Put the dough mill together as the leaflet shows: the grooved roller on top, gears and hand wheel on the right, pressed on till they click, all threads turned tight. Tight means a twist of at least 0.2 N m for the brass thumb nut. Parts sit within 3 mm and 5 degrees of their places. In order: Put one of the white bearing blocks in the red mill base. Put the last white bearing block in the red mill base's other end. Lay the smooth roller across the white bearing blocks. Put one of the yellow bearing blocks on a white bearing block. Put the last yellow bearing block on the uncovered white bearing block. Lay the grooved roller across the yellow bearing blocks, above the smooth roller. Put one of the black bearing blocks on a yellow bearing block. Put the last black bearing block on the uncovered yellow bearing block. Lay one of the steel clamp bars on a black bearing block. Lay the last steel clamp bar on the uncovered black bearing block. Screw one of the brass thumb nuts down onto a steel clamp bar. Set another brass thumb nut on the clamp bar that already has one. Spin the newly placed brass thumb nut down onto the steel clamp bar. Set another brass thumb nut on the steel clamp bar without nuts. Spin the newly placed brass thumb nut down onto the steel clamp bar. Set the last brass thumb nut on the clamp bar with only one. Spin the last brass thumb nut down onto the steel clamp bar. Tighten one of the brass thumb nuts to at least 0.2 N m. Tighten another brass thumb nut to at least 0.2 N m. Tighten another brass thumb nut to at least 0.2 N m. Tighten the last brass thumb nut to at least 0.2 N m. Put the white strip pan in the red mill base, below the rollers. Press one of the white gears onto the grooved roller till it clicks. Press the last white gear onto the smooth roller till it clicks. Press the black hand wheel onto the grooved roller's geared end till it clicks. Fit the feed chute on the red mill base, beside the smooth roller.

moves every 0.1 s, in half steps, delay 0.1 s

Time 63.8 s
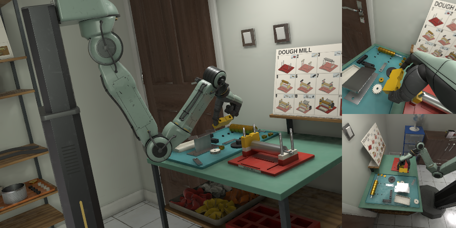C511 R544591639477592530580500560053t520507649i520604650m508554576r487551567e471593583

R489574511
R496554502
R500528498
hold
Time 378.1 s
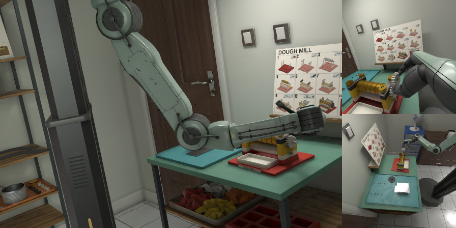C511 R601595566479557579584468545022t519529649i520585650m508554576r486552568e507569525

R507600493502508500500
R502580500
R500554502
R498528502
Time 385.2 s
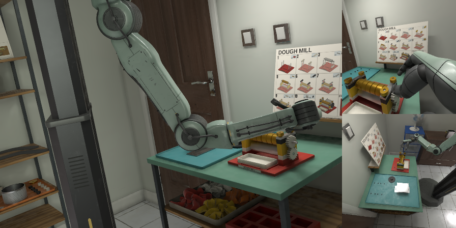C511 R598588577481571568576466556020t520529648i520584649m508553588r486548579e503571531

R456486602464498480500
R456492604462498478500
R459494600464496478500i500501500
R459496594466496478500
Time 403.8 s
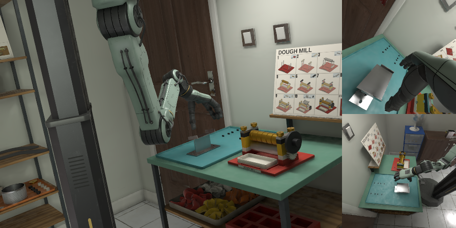C511 R524594663514599490577495563115t519485646i527628647m505628648r484628644e475572569

R484526520494500499500
R495516506498500500500
hold
hold
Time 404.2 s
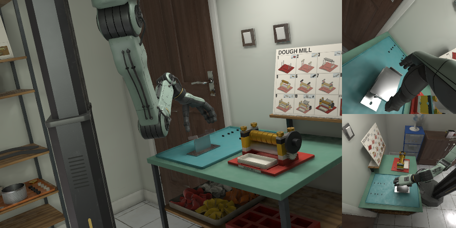C511 R519599669515597484578499562115t520485646i527628647m505628648r484628644e473569576

hold
hold
hold
R500520500
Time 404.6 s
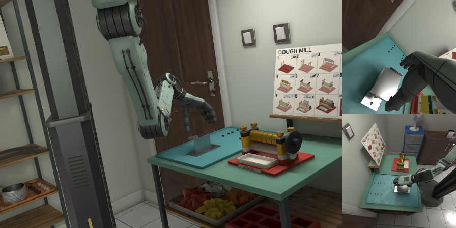C511 R519599669515598484578498563115t520485646i527628647m505628648r484628644e473570576

R500538500
R500546498
R500540498
R500524498502498500500
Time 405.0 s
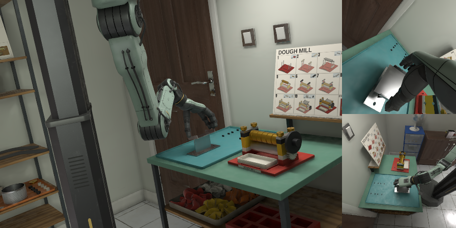C511 R519608669515598484578499563115t520485646i527628647m505628648r484628644e473571574

hold
hold
Rt500501501i500499501m500500501r500498501
Rt500504502i500496502m500496502r500495501
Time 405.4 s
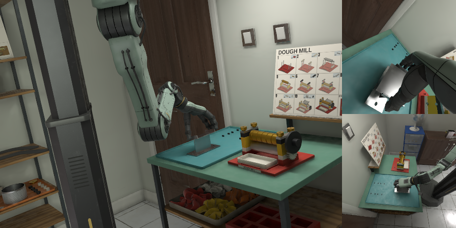C511 R519608669515598485577498563115t519485646i527628647m505628648r484628644e473571573

Rt500508502i500492502m500493501r500492501
Rt500510502i500490502m500490501
Rt500505501i500499500m500500501r500498500
Rt500518504i500493503m500498501r500497501
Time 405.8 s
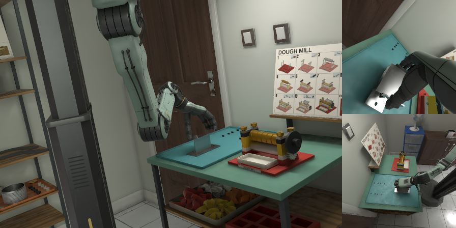C511 R519609669515598485577498563114t520489647i527622649m505622650r484621645e473571573

Rt500533505i500485504m500494501r500495501
Rt500537504i500480504m500491500
Rt500540504i500476504m500488500
hold
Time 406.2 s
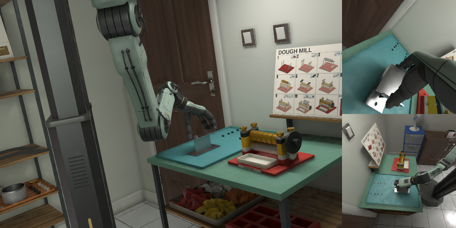C511 R519608669515598485577497563113t520490648i527622650m505621650r484621646e473571573

hold
Rm500491500
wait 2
R500494498e500490502
R500478498e500474502
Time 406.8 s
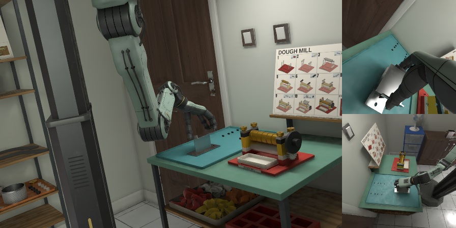C511 R519608669515598485577498563113t520489648i527621650m505620650r484620646e473570573

R500464500e500462502
R498462500t501542504i499480503e500462502
R498474500e500476502
R500488500
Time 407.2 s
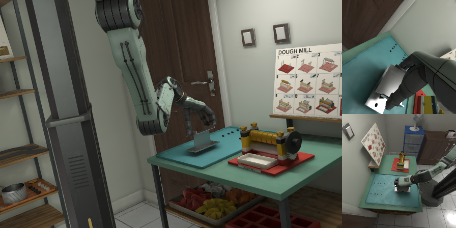C511 R519602669515598485577498563113t519489648i527621650m505620650r484620646e473564573

hold
hold
hold
hold
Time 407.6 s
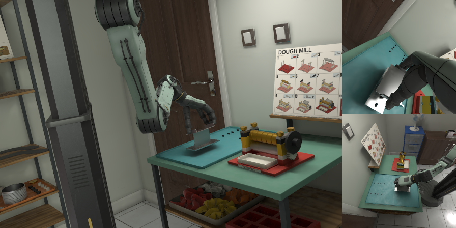C511 R519601669515598485577498563113t519489648i527621650m505620650r484620646e473563573

R500476500
R500452500
R502428498
R507412495498496500500
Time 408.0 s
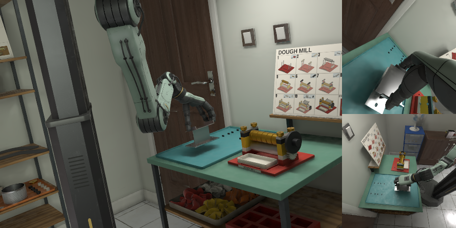C511 R519596669515598485577498563113t519489648i527621650m505620650r484620646e473563574

R520408484498490500500
R535414472500482500500
R553432460500472500500
R568452449498464500500
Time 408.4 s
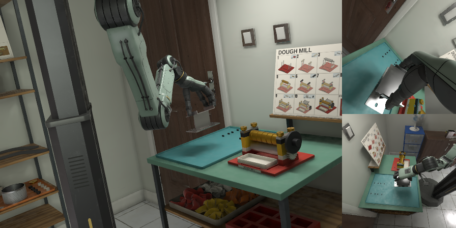C511 R525575665517598487570498571112t520489648i527621650m505620650r484620646e478562575

R577474442498460500500
R579488438500458500500
R579496438500456500500
R579496438500456500500
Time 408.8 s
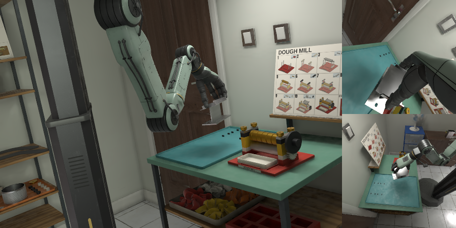C511 R542571653520598492544498590112t519489648i527621650m505620650r484620646e486564566

R581496439500458500500
R581498441500458500500
R581498441500458500500
R581496439498456500500
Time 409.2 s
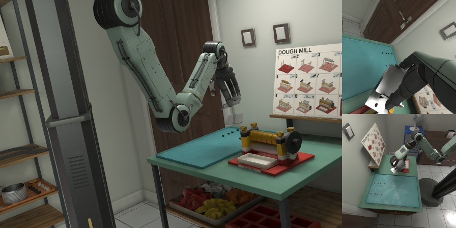C511 R559571640521598500512498599112t520489648i527621650m505620650r484620646e497562561

R581496439498456500500
R581498439500458500500
R581498441500458500500
R581496441498458500500
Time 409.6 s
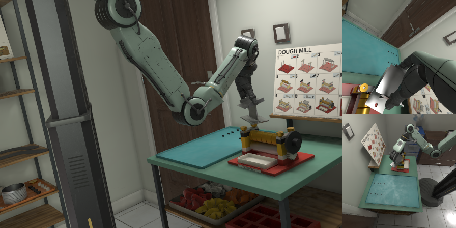C511 R578570627520598507479498598112t519489648i527621650m505620650r484620646e514556559

R579496442498460500500
R572496446500462500500
R555500458500470500500
R535504472498480498500
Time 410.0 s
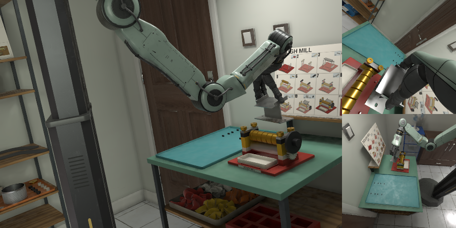C511 R592570616518598512453497588112t519489648i527621650m505620650r484620646e527547557

R516504486i499481503
hold
R498498502500500500500
R500498502500500500500
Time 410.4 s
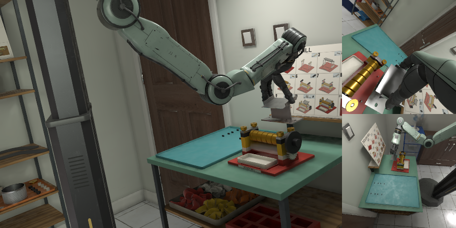C511 R597571612517598513445498583112t520489648i527621650m505620650r484620646e532543557

R500498500
hold
hold
R500516500
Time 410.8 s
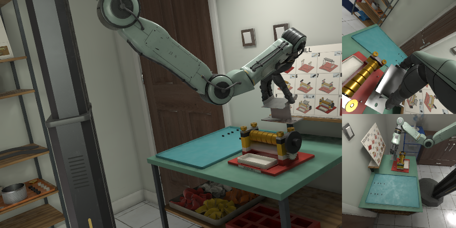C511 R597571612517598513445498583112t520489648i527621650m505620650r484620646e532543557

R500536500498500502500
R500550500
R500552502498500502500
R498552502498500502500
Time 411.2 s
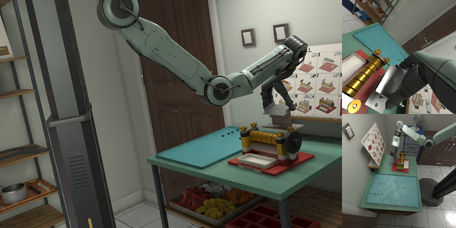C511 R597582612515598512445499583112t520489648i527621650m505620650r484620646e531544557

R498550500498500502500
R498552498
R498552498498500502500
R494544497
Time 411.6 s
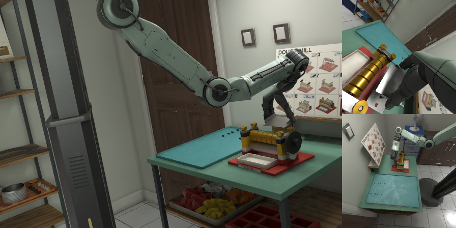C511 R597594612513599510445499583112t520489648i527621650m505620650r484620646e530545557

R489532495
R491518495
Rt500541504i499482503m501490501r501496501
R500496498
